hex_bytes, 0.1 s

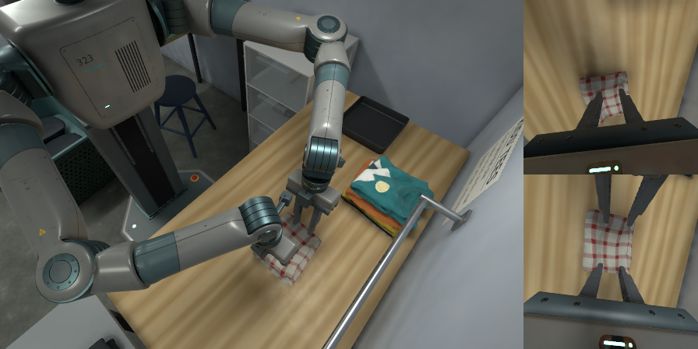R 39 743 260, 17 98 8, 74 -7 -67, 38. L 118 743 347, -5 98 -19, 75 -9 -65, 40. Base. Camera 1608, 0 82 57, 100 0 0

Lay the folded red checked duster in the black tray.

7FD7937FC800800800AC57FF7917F77E3814807B0D800800800
